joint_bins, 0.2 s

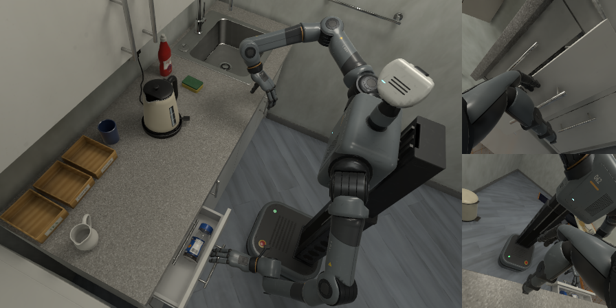R joints 91 67 -97 89 -48 99 46, 451 -187 1074, 0 0 -100, -98 22 0, 94, tips 17 -8 123, 29 102 125, 6 102 125, -18 102 121. L joints -26 56 -39 77 -103 -45 167, 316 408 672, 51 11 -85, -84 -16 -52, 96, tips 17 12 122, 29 -102 125, 6 -107 125, -18 -107 121. Torso joints 707. Camera 302 746 1950, 14 -55 -82, -90 -41 12

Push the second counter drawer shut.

128 128 128 128 128 128 128 249 128 128 128 128 128 128 128 128 128 128 128 128 142 123 129 122 133 139 123 255 128 128 128 128 126 127 128 128 128 128 128 128 128
